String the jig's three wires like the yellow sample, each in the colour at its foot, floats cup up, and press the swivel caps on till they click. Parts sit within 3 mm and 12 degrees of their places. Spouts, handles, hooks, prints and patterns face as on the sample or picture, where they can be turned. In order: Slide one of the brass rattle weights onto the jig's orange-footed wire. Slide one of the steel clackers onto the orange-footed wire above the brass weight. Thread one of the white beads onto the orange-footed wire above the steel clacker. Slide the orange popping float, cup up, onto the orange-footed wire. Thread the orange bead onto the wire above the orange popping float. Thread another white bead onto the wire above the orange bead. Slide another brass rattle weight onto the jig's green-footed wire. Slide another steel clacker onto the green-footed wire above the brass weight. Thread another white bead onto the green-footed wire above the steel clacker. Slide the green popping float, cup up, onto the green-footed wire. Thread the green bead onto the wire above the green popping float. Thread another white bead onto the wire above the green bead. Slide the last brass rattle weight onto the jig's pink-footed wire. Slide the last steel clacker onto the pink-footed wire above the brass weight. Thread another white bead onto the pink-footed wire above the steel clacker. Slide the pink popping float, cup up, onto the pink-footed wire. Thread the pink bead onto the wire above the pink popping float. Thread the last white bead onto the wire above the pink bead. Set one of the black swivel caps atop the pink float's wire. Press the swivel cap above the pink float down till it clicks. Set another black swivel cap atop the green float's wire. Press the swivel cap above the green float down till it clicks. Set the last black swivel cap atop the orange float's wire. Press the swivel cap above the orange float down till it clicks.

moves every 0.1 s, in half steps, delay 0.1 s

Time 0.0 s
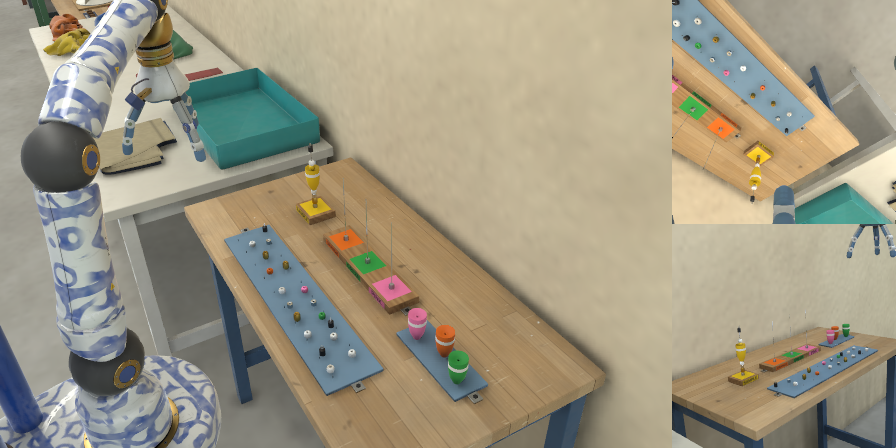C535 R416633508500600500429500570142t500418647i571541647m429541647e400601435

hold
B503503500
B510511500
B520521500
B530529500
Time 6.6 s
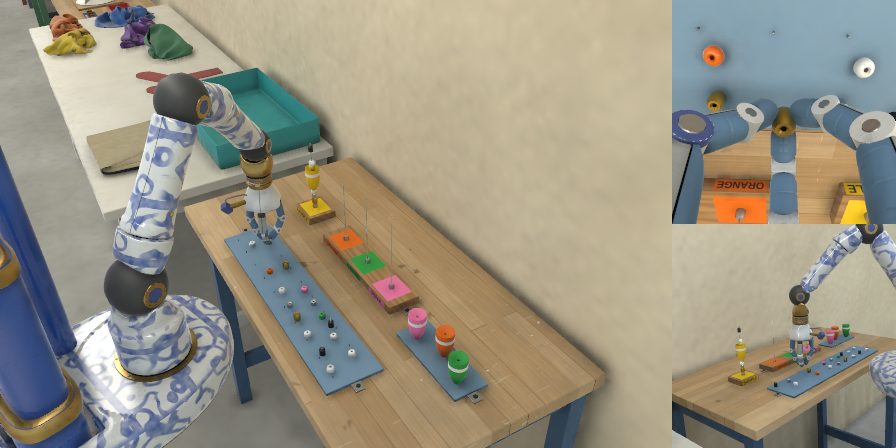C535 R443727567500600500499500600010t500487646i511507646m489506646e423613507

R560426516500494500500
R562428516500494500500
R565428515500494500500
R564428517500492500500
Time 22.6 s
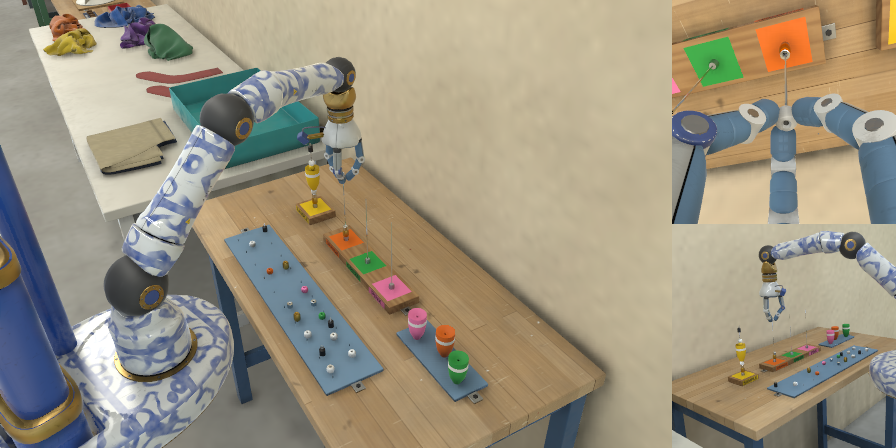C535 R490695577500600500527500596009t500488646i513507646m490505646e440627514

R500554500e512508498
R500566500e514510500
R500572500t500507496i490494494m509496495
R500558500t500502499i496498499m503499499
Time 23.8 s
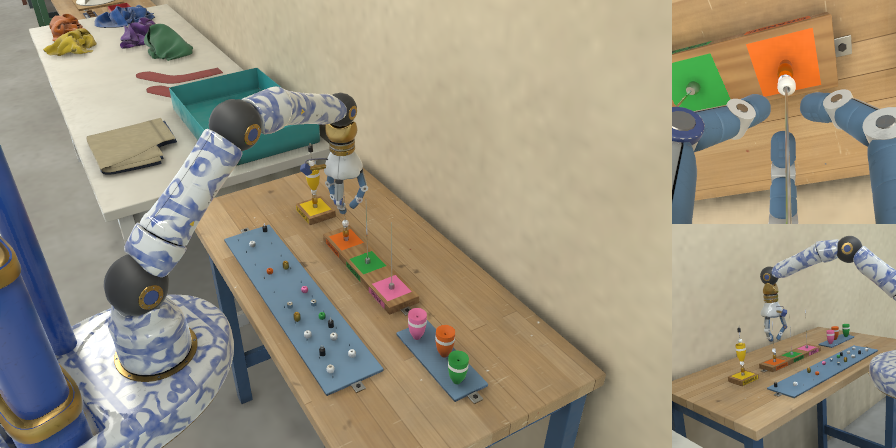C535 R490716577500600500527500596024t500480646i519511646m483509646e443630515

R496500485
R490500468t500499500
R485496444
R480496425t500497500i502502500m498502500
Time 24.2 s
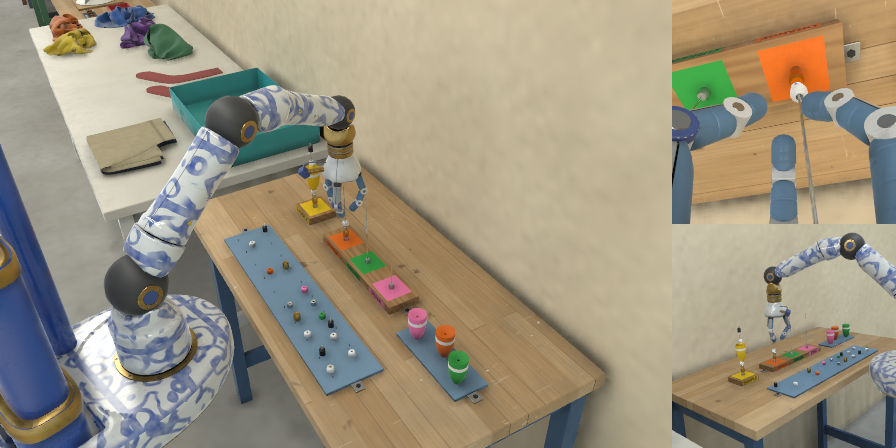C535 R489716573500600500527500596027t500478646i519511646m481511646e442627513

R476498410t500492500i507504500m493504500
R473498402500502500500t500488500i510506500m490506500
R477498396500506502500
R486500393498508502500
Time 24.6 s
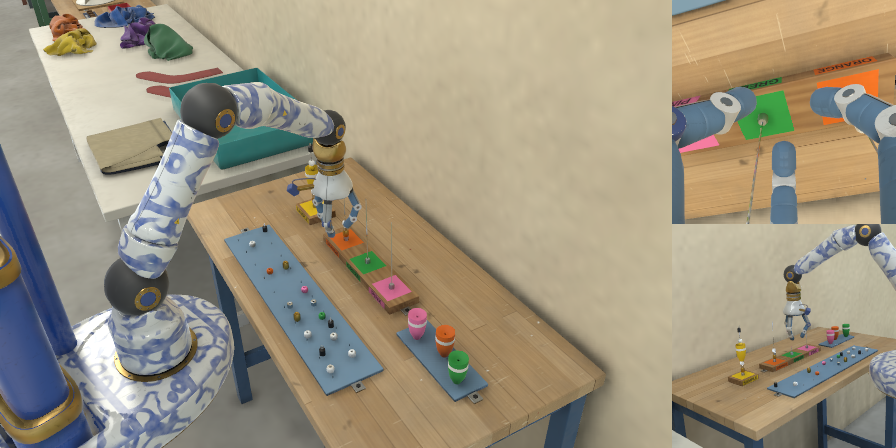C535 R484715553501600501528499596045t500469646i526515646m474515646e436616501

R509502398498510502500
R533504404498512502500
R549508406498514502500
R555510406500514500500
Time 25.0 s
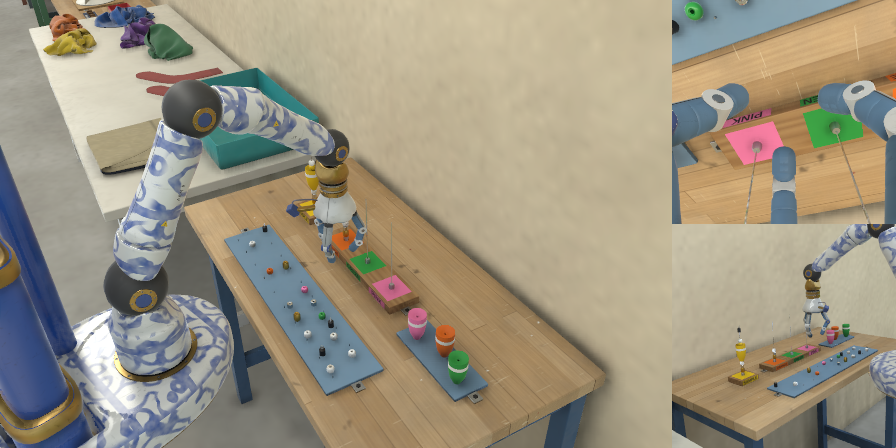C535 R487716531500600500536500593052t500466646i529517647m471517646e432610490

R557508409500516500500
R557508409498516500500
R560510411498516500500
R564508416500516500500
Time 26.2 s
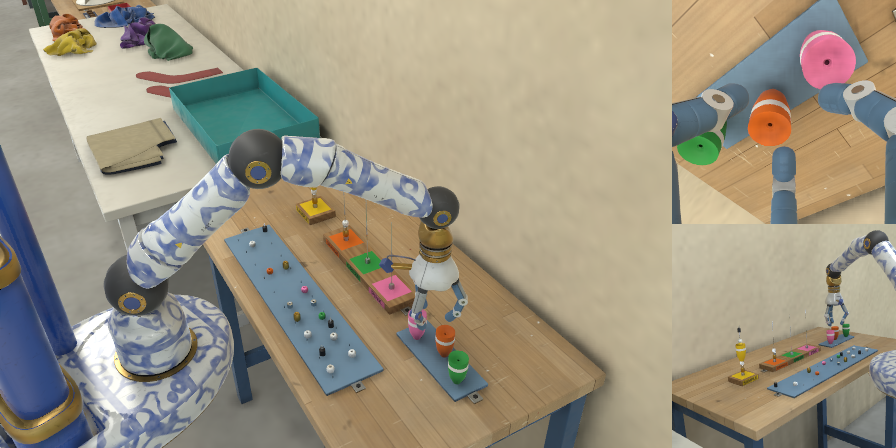C535 R534722482499600500563501578052t500466646i529517647m471517646e458627476

R528502488
hold
hold
hold
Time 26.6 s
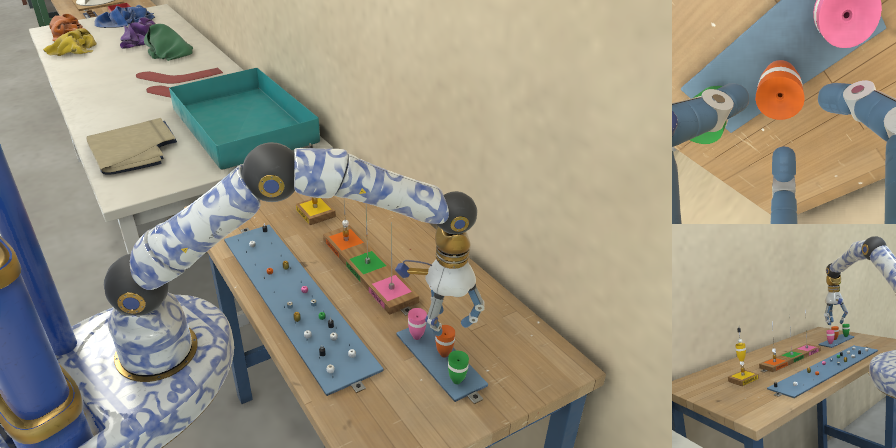C535 R540722480500600500564500577052t500466646i529517647m471517646e463632475

R496518497
R495536495t500502500i498499500m502499500
R496540497t500504500i496498500m504498500
R498534500t500504500
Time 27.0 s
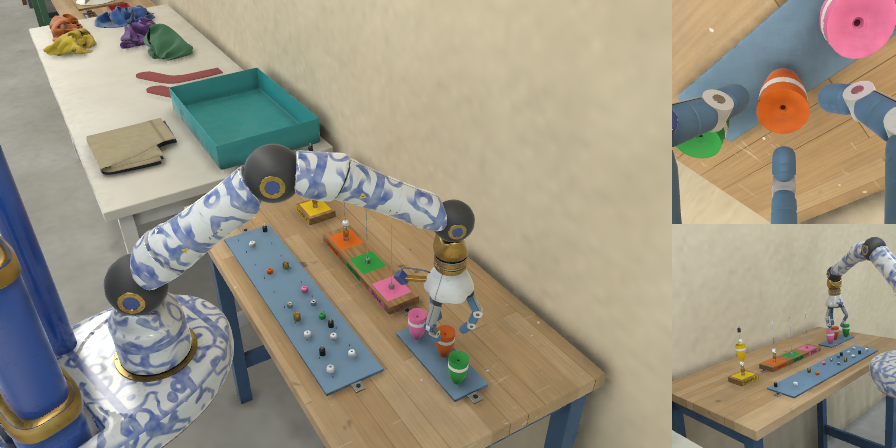C535 R539727479500600500563500577050t500467646i529516646m472516646e464633475

R498524500t500504500i496498500m504498500
R500512500t500504500i496498500m504498500
Rt500504500i496498500m504498500
Rt500504500i496498500m504498500
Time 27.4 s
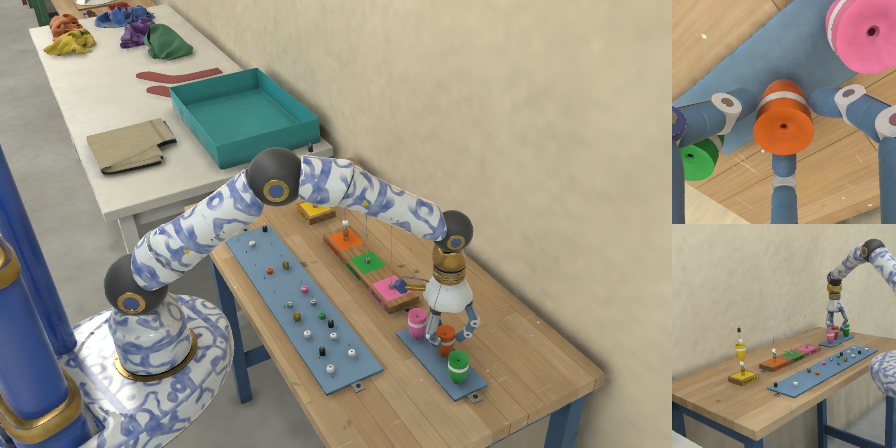C535 R539731479500600500563500577039t500472646i524514646m476514646e465635475

Rt500504500i496497500m504497500
Rt500504500i496497500m504497500
R500498500t500501500i498499499m502499499
R500486500t500505498i493496497m507496497
R498468500t500509496i488493494m512493494
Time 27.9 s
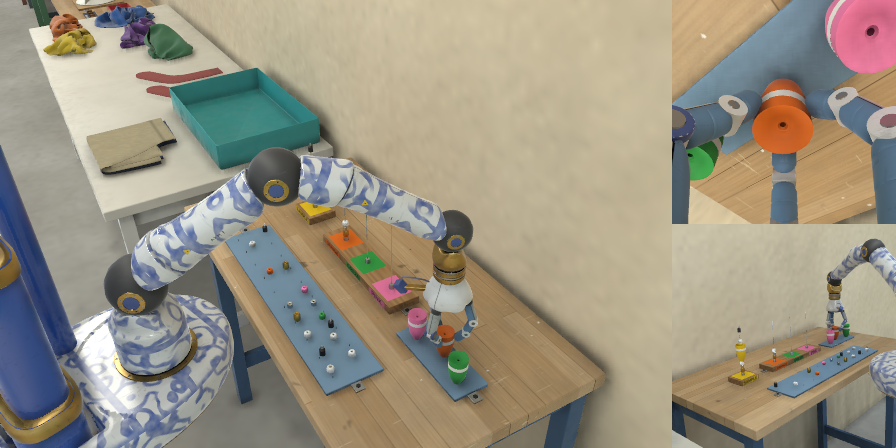C535 R539731479500600500563500577033t500475647i521512647m479512647e465634475

R495444507t500511495i487492493m513492493
R488426517t500510496m513492494
R473424539
R460432559500502500500
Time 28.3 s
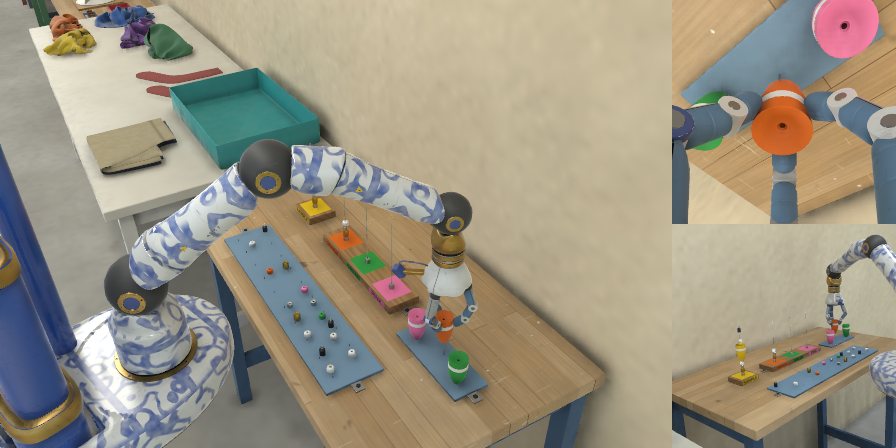C535 R538723480500600500564500577030t500476646i520512646m480512646e461630476

R450444572i488493495
R447452578500504502500
R445458577500504502500
R445458579500504502500
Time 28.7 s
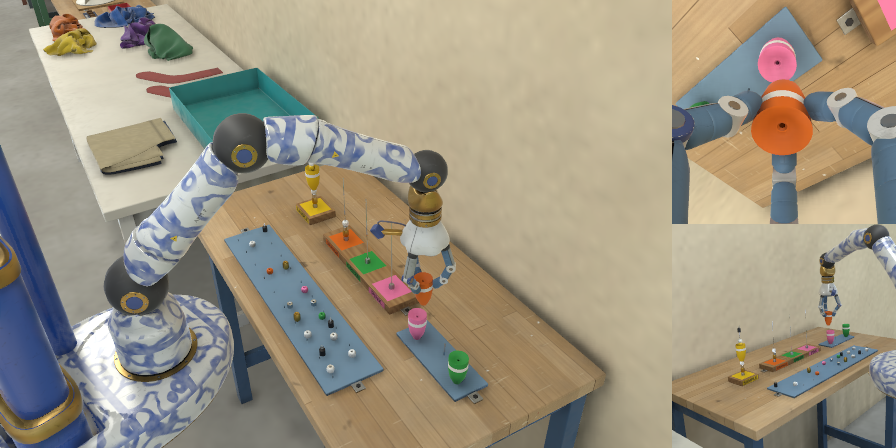C535 R528707496500600500565500576030t500476646i520512646m480512646e451620481

R445456579500506500500
R445458579502506500500
R445458579502506502500
R445458579500508502500
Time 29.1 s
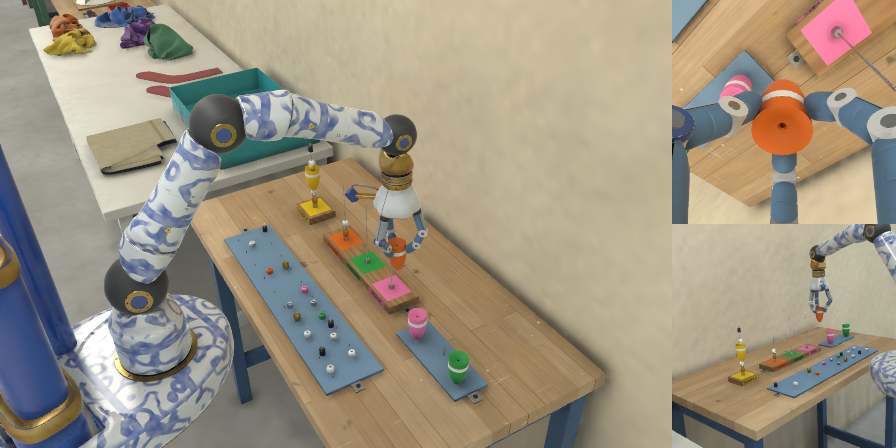C535 R516698513501600500568499573030t500476646i520512646m480512646e441614486

R445456579500508500500
R445456579500506502500
R445456577500506502500
R447458580502508500500
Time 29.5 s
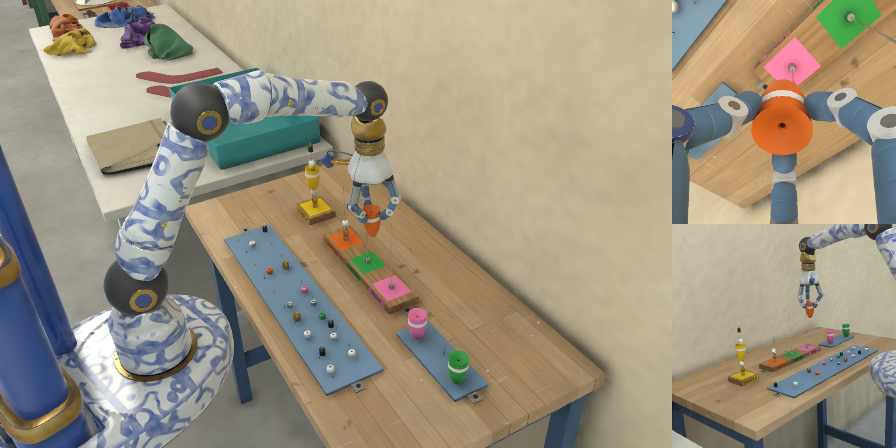C535 R504689531500600500572500569030t500476646i520512646m480512646e434611491

R449460582502508500500
R452462584500506502500
R462470592500504502500
R473476597502504500500
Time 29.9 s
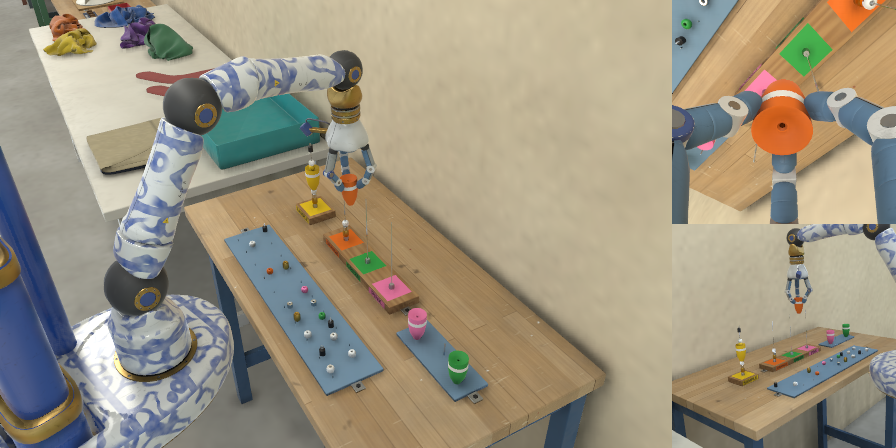C535 R493680549500600500576500565030t500476646i520512646m480512646e431612496

R487484601502504500500
R497492600500504500500
R503500581
R507502555502502500500
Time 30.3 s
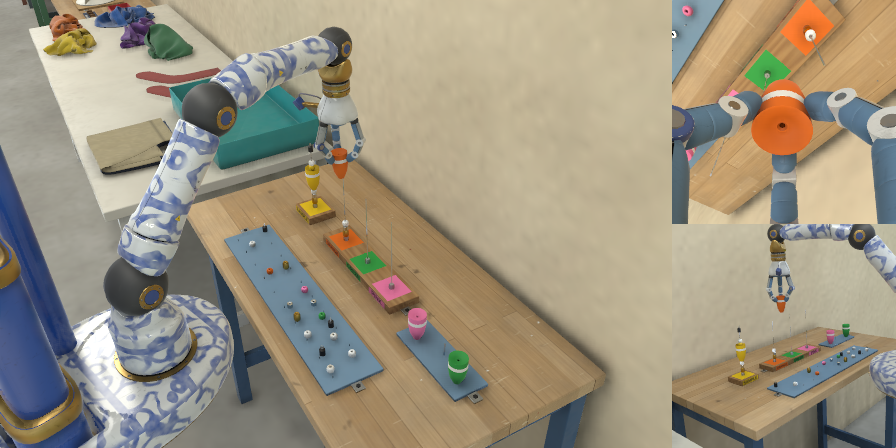C535 R489676570500600499578500563030t500476646i520512646m480512646e435621510

R505500527
hold
hold
hold
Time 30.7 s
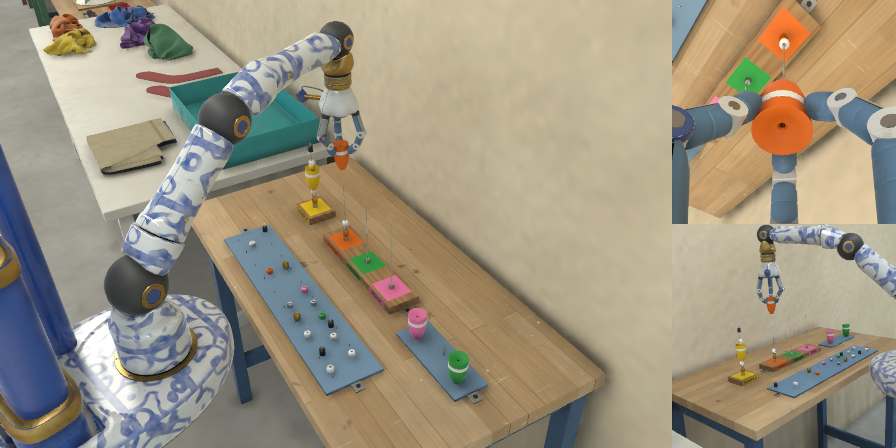C535 R490676578500600500578500562030t500476646i520512646m480512646e438627517

Ri489492495m511492495
hold
R502510500500500502500
R504528501499500504500
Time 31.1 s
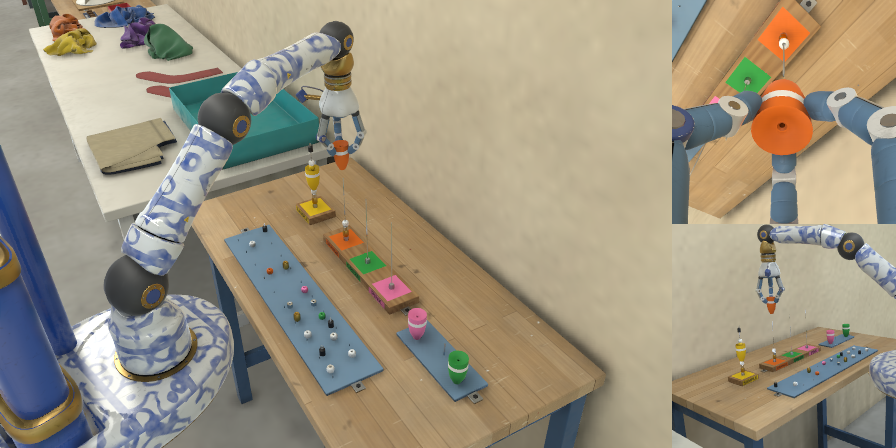C535 R490676578500600500578500562030t500476646i520511646m480512646e438627516

R504534501499500504500
R500528500
R498524500
R500524500
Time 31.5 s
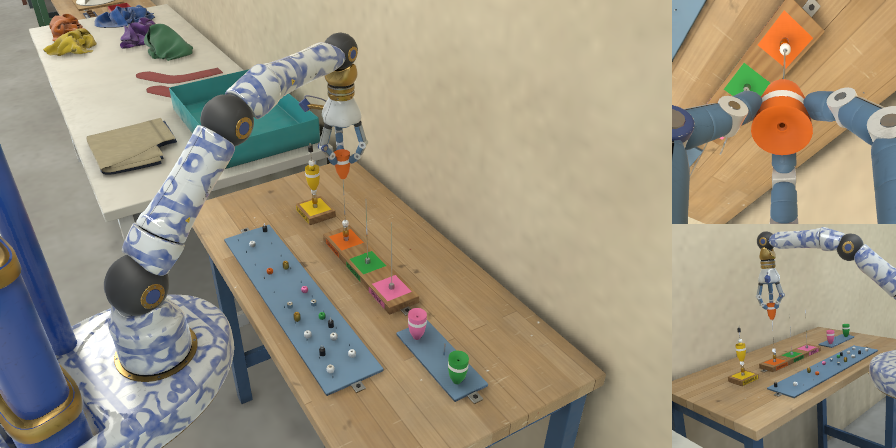C535 R490682578498600500578502562030t500476646i520511646m480512646e439628516

R500534500
R500548500
R500560500
R500572500
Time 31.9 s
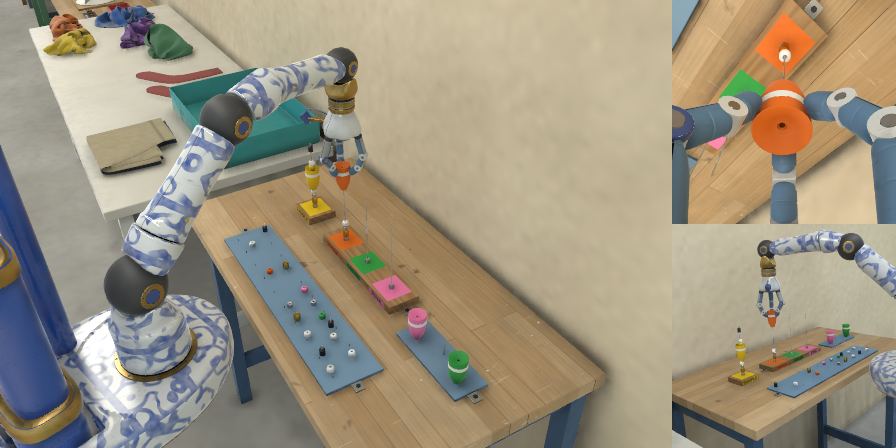C535 R490692578498600500578502562030t500476646i520511646m480512646e439628516

R500578500
R500580500
R500568498t500505498i494496498m506496498
R500546500500500498500t500499500i499500500m501500500
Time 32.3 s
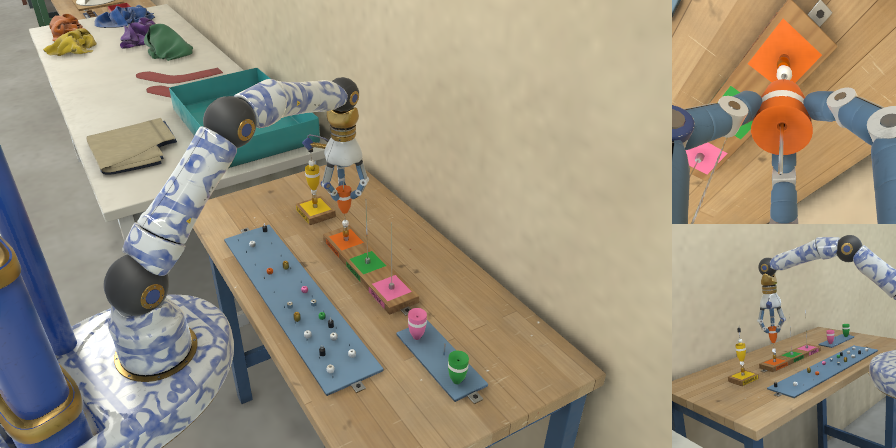C535 R490709578497600499578502562031t500476646i520511646m480512646e440629517

R500524500i501500500m499500500
Rt500499500i501501500m499501500
Rt500498500i502501500m498501500
Rt500497500i502501500m498501500
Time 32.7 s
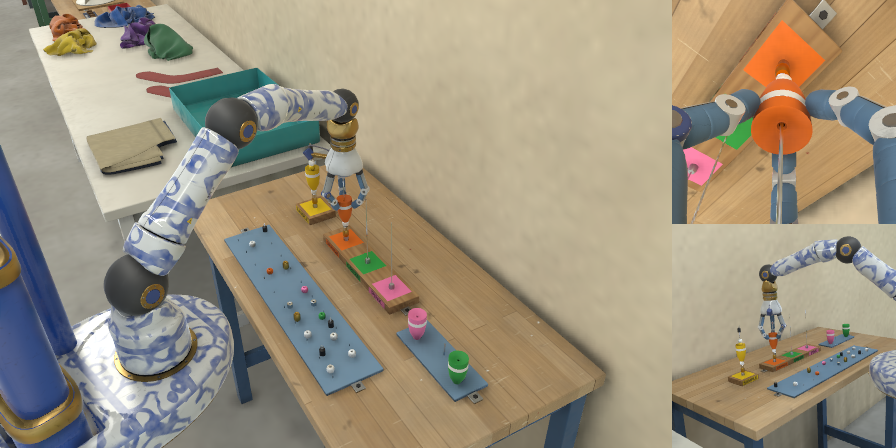C535 R490714578498600500578502562035t500474646i522512646m478513646e441630518

Rt500493500i507504500m493504500
hold
hold
R500482500500500498500i503502500
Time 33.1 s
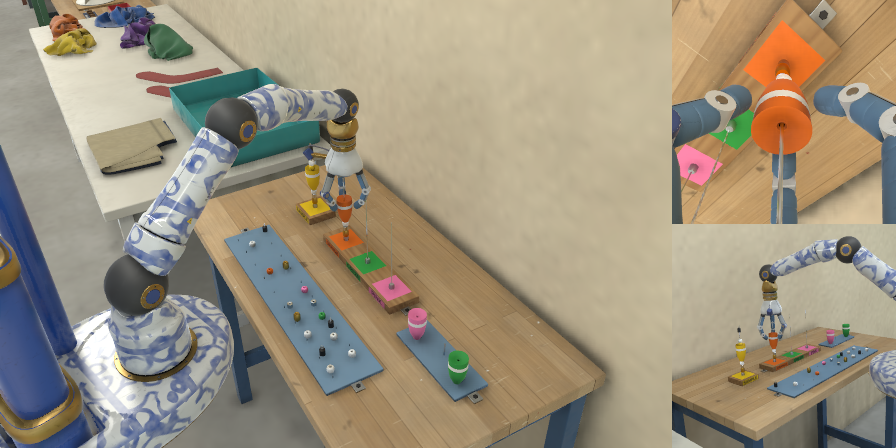C535 R490714578498600500578502562048t500467646i527516647m473516646e441630518

R494468497501500496500m499501500
R473468478
R449478459m499500500
R430498448
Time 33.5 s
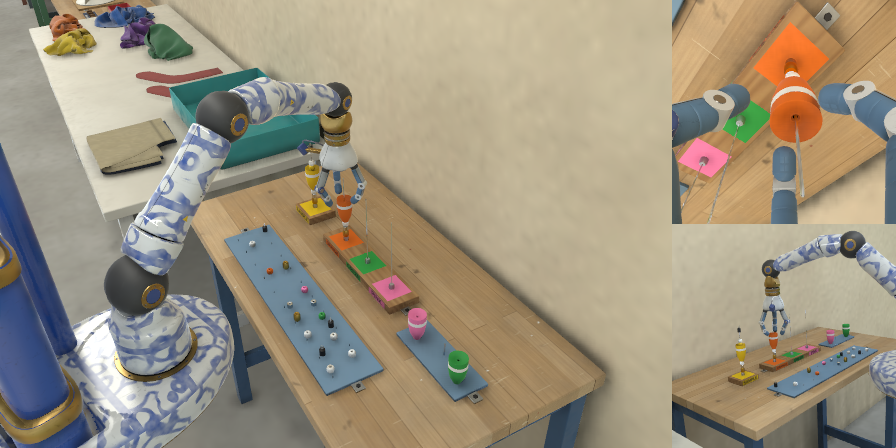C535 R486708575500600500578500562051t500466646i529517647m471517647e438626515

R421522445t500502500i498499500m502498500
R416542448500504502500t500508500i493496500m507496500
R417552455500508502500t500506500i495497500m505497500
R419556457498512500500t500504499i495497498m505497498
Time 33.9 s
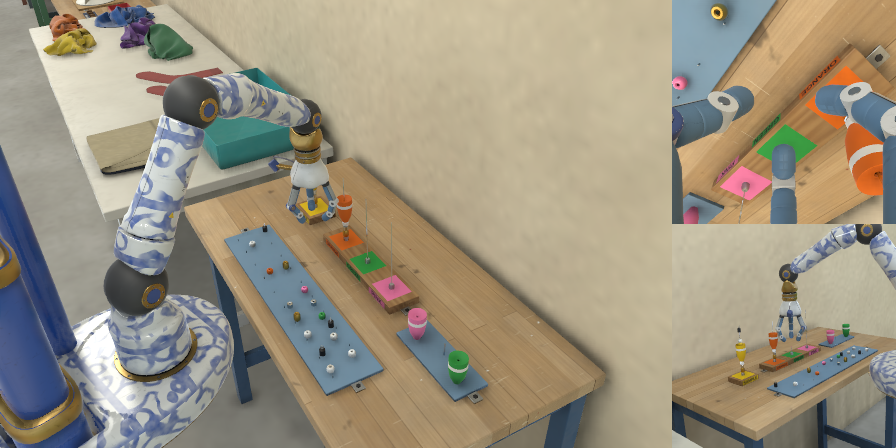C535 R469714564500600501580499561043t500471646i526515647m474515647e427614506

R419558457498516500500t500501500i499499500m502499500
R419558457500520502500t500504500i497498500m504498500
R423556459500520502500t500503501
R438546468500514502500t500504500i497498500m503498500
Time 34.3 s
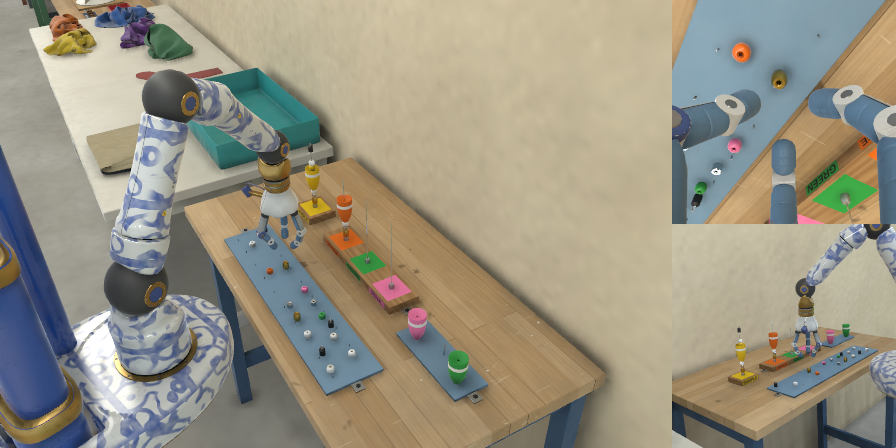C535 R451727555500600500587499550035t500475646i523513646m478512646e420610503

R457530478500510502500t500501500
R479514489t500505498i493496498m507496498
R494504497t500501500i499500500m501500500
Rt500504499i495498498m505498498
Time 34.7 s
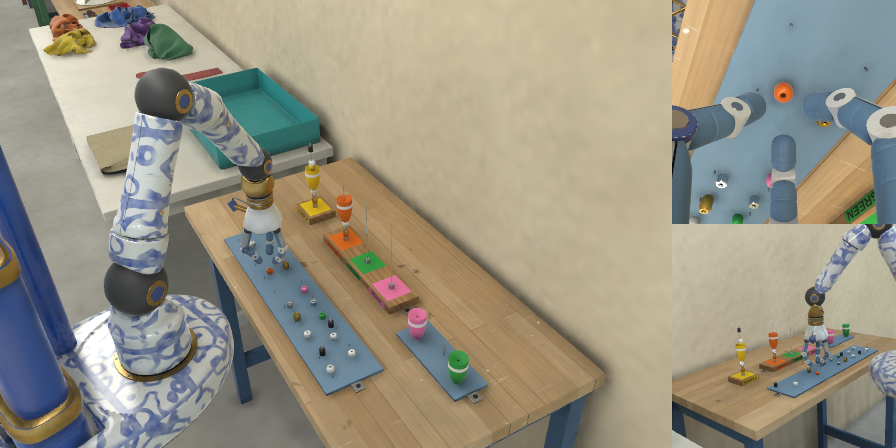C535 R443733551500600500590500544025t500479646i518510645m483510645e417609503

Rt500499501i501501501m498502501
R500502500
R500518500
R500536500t500502501i499499501m501499501
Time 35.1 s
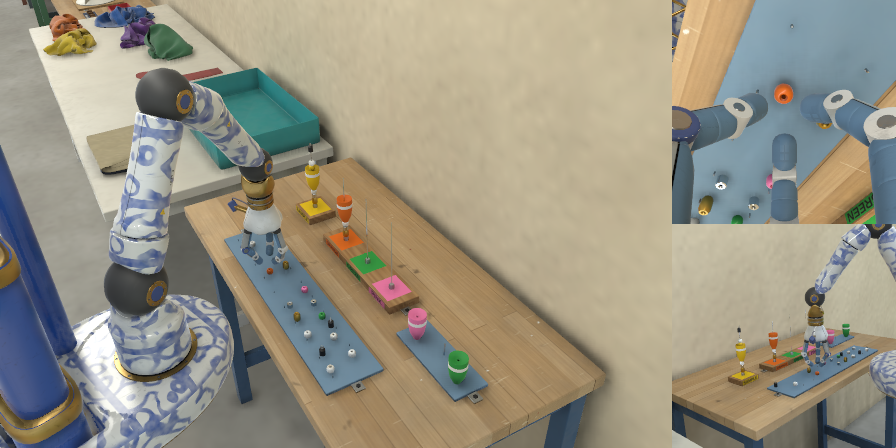C535 R443734551500600500590500545026t500479646i518511646m482511646e417609503

R500540500t500504500i497498500m503498500
R500536500t500505500i496497500m504497500
R498524500t500505500i496497500m504497500
R500512500t500505500i496498500m504498500
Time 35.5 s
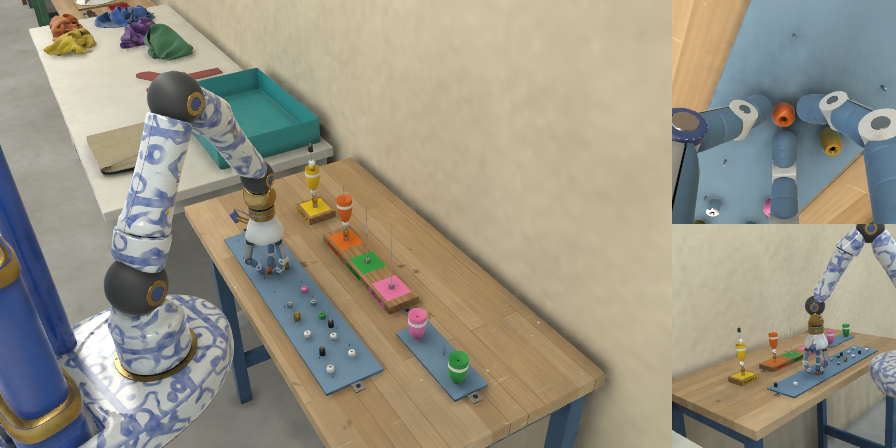C535 R443741551500600500589500545020t500482647i516509646m484509646e420613508

Rt500505500i496498500m504498500
Rt500505500i496498500m504498500
Rt500502499i497498499m503498499
Rt500506496i492495495m508495495
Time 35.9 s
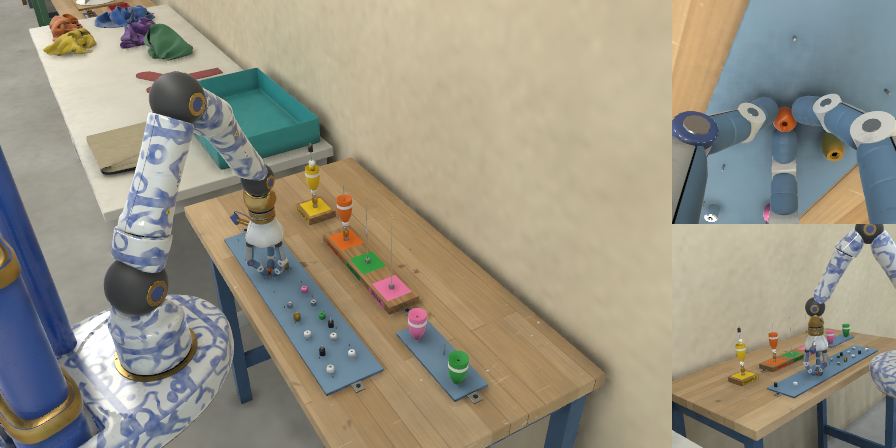C535 R443742551500600500589500545012t500487647i513508647m487507647e421613509

R500500500t500510494i487492492m513492492
R500486500i487492492m513492492
R500470500i488493493
R506448503
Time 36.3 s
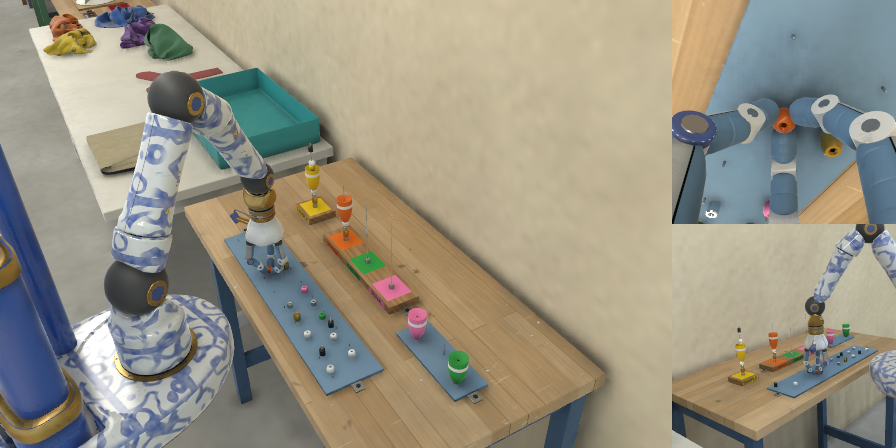C535 R443740551500600500590500545010t500487646i511506646m488507646e420613508

R515430508
R528422518
R543422526
R554426531
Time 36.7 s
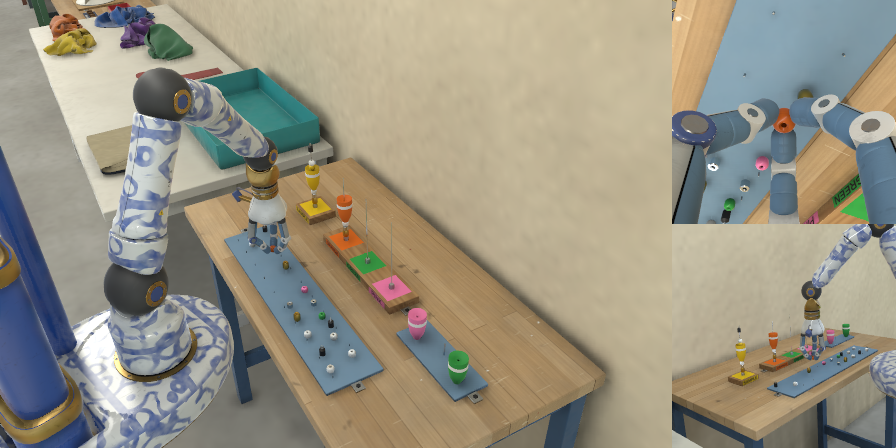C535 R448725553500600500589500545010t500487646i511506646m488507646e417609501

R558428534
R558432534
R560432534
R562432534
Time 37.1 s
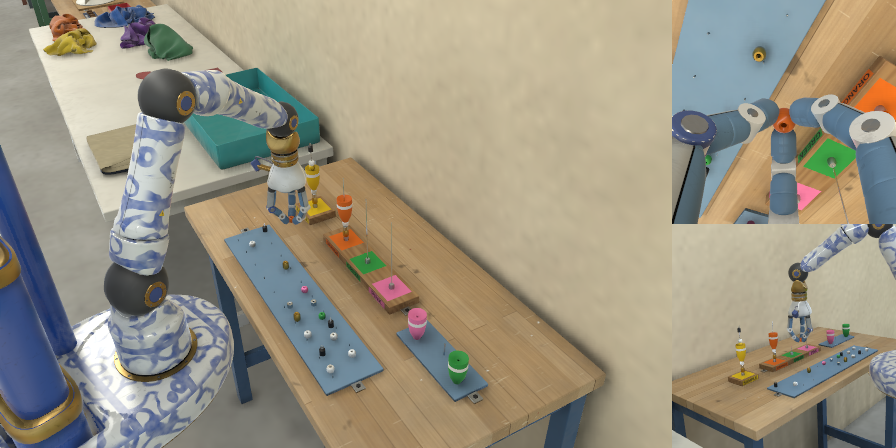C535 R459712560500600500589500545010t500487646i511506646m488507646e419609501

R562432536
R564436537
R567440539
R573452542
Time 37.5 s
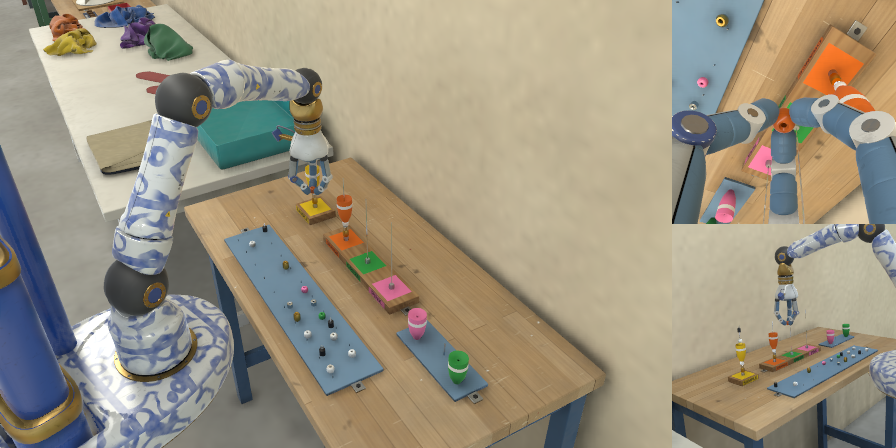C535 R474695568499600500589501545010t500487646i511506646m488507646e424613505

R575466544
R561482538
R545496526
R524500513
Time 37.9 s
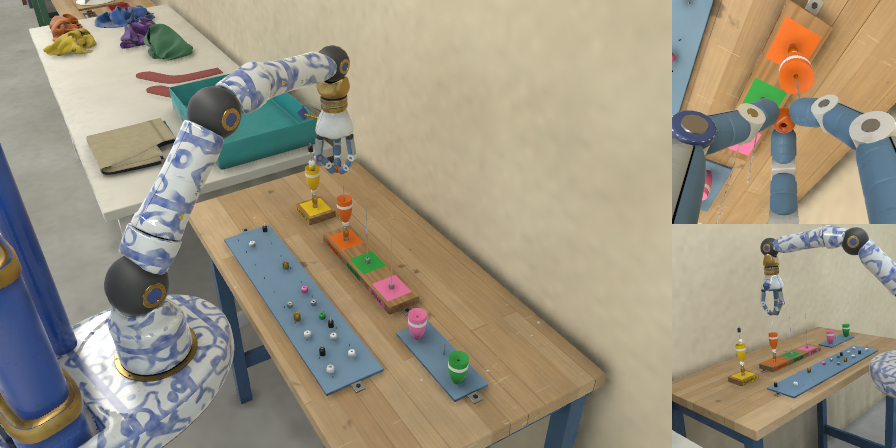C535 R487688576499600500589501545010t500487646i511506646m488507646e434623514

hold
hold
hold
R500514500
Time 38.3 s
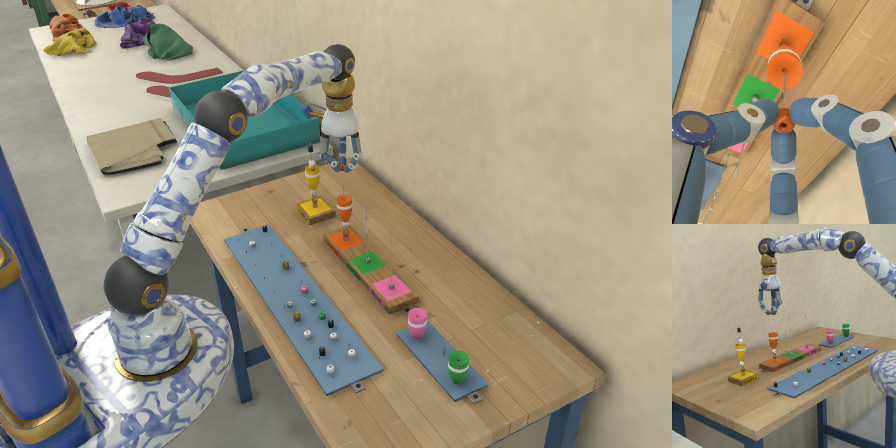C535 R490688578500600500590500545010t500487646i511506646m488507646e437626516

R500526500
R500528502
R500524500
R500524500
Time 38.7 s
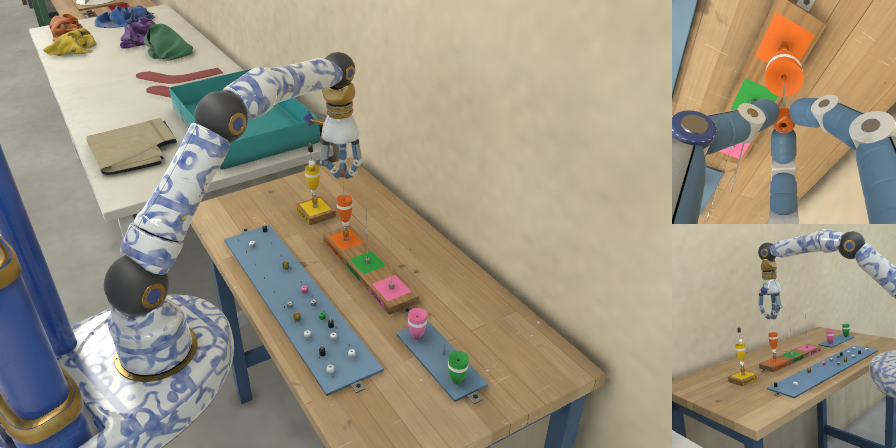C535 R490693578500600500590500545010t500487646i511506646m488507646e437626516

R500530500
R500544500
R500554500t500507496i491495495m510494494
R500546500t500503499i497498499m503498499
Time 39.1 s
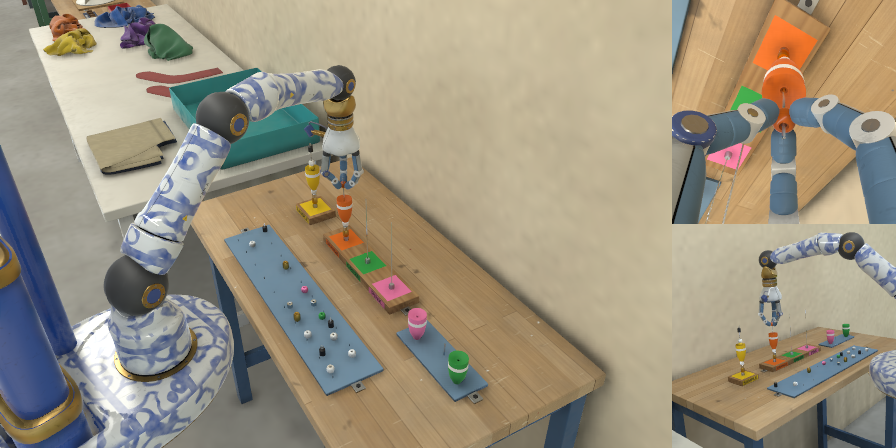C535 R490702578500600500590500545010t500487646i511506646m488507646e437627517

R500532500t500499500i501500500m499500500
R498516498t500499500i501501500m499501500
Rt500498500i501501500m499501500
R500498500t500498500i502501500m498501500
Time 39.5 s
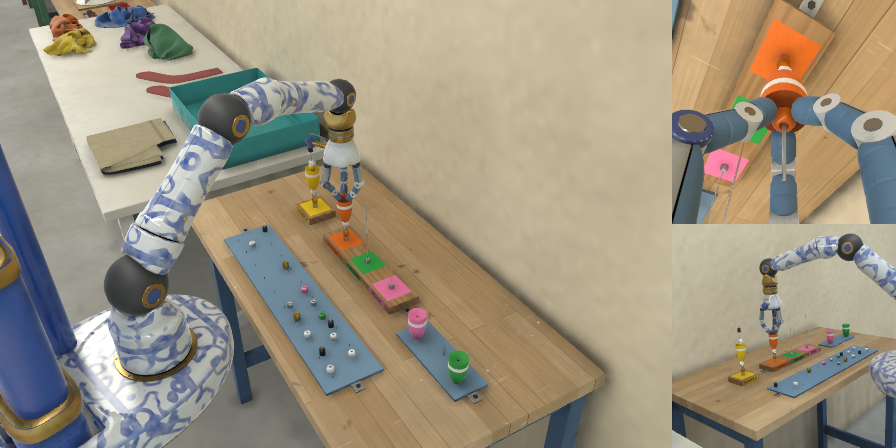C535 R490708578500600500590500545014t500485647i513507647m486508647e438628518

Rt500494500i505503500m495503500
Rt500494500i505503500
hold
R498498498
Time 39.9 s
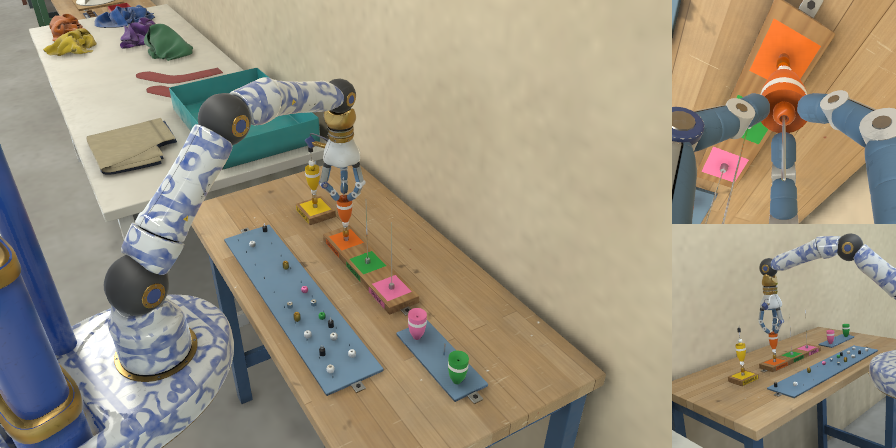C535 R490708578500600500590500545024t500480647i517510646m482510647e438628518

R491488495t500499500
R477480489
R455486478
R435498471
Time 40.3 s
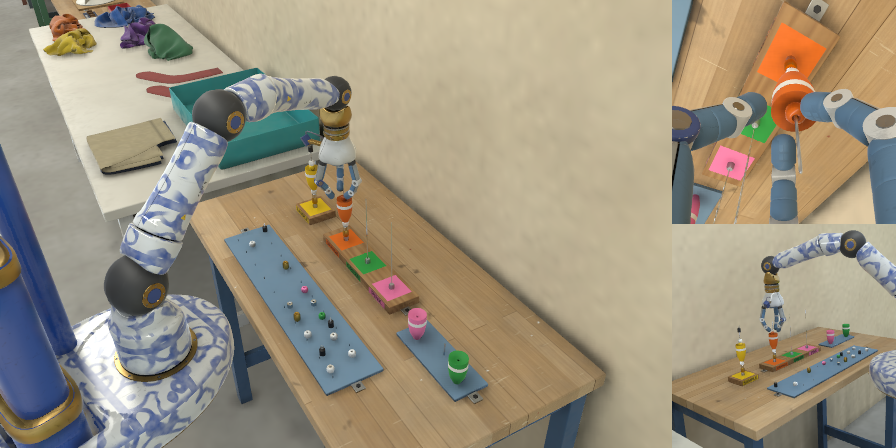C535 R486705576500600500590500545027t500478647i518511647m481511647e436625516

R420512479
R413528490
R413540503
R416546511
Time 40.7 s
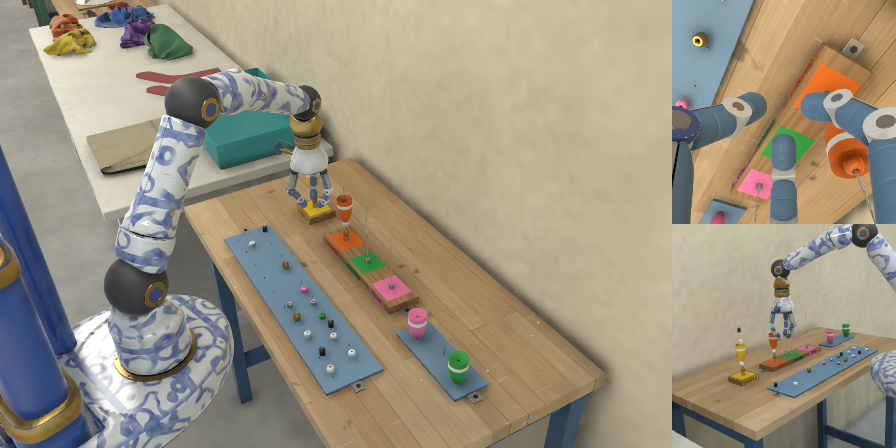C535 R471708573500600500590500545027t500478647i518511647m481511647e427616510

R418550513
R418550513e481500510
R418548513500500500500
R418548513
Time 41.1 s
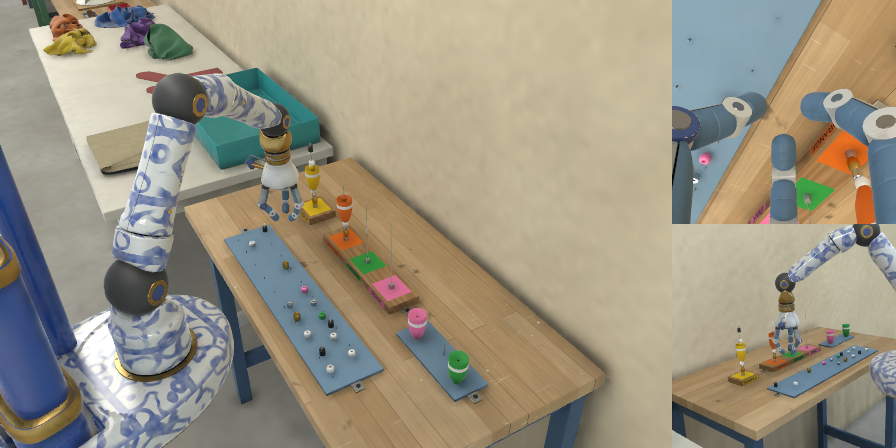C535 R450720576500600500590500545027t500478647i518511647m481511647e421615512

R418548513
R422546512
R438538510
R459524507
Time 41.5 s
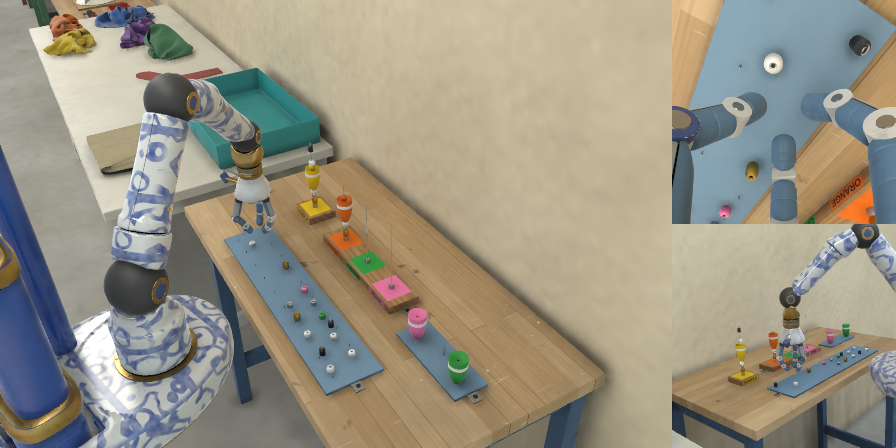C535 R433731578500600500589500545027t500478647i519511647m481511647e415617517

R479512503
hold
hold
R500502500
R500518500
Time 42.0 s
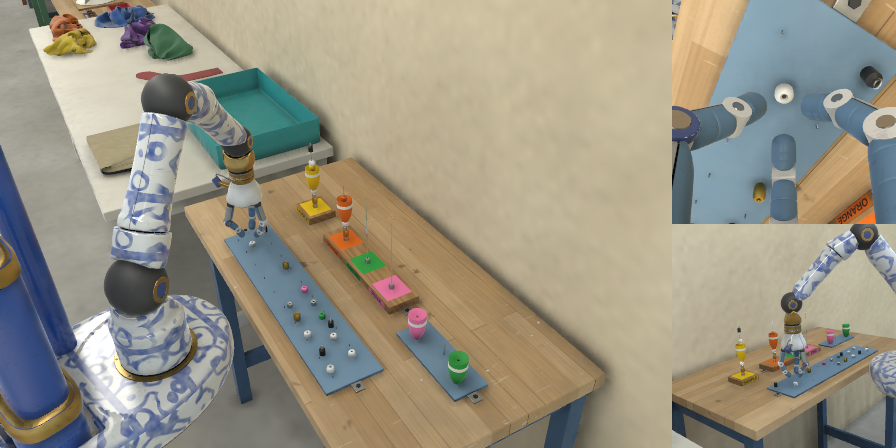C535 R429733579500600500590500545027t500478647i519511647m481511647e414618519

R500534500t500503500i498499500m503499500
R500540500t500505500i496498500m505498500
R500536500t500505500m505497500
R500524500t500505500i496497500m505497500
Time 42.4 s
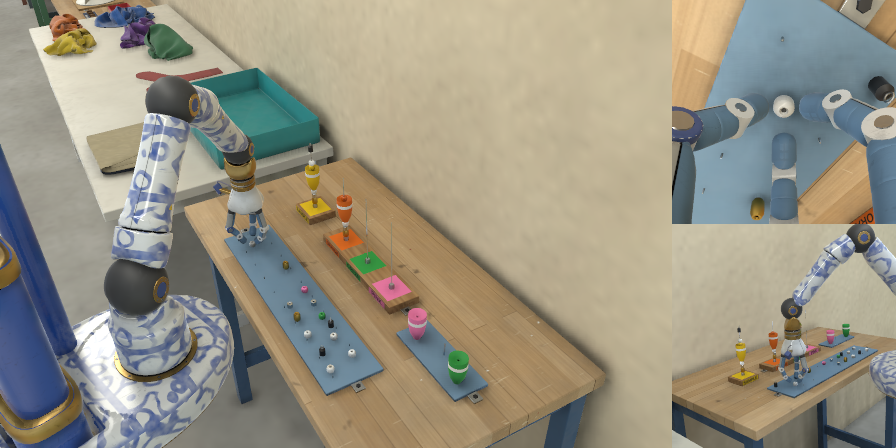C535 R429739579500600500589500545023t500481647i517510647m483510647e415620522

R500512500t500505500i496497500m505497500
Rt500505500i496497500m505497500
Rt500503500i498499500m502499500
Rt500504498i494497497m505497497
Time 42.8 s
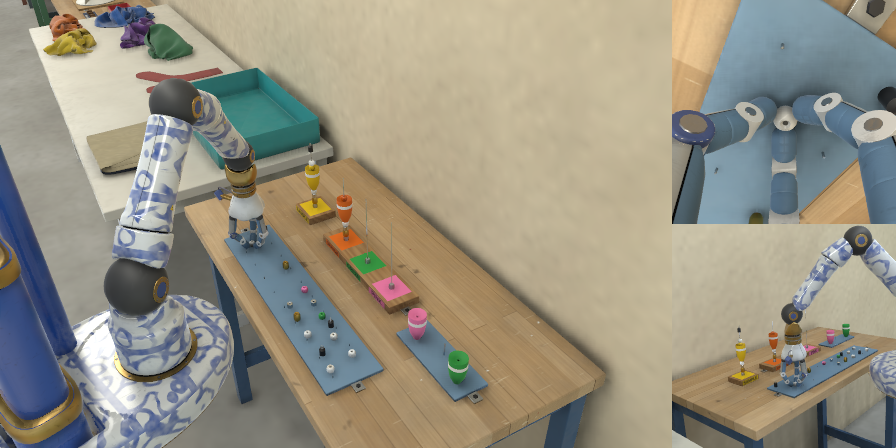C535 R429742579500600500589500545013t500486647i514507647m488507647e415622524

Rt500508495i489494493m510494493
R500498500t500511494i485492491m514492491
R500486500i487492492
R502468500t500509495m513494493
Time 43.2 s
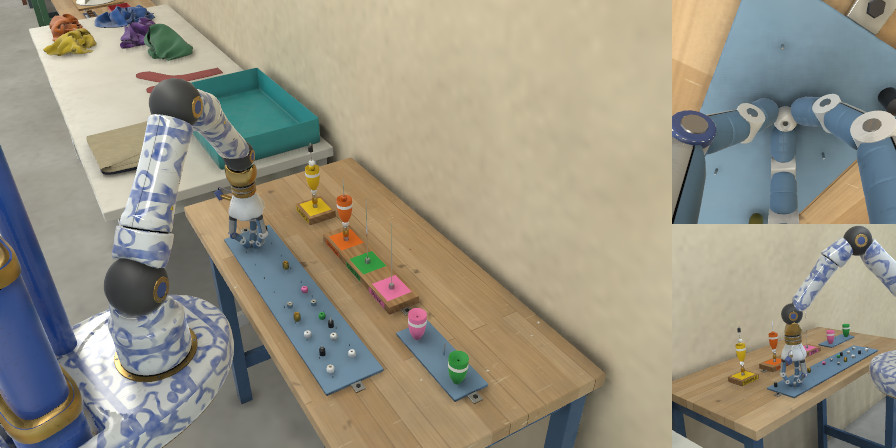C535 R429742579500600500589500545010t500487646i512507646m489506646e415622524

R510446499
R522428499
R541420497500502500500
R561422498
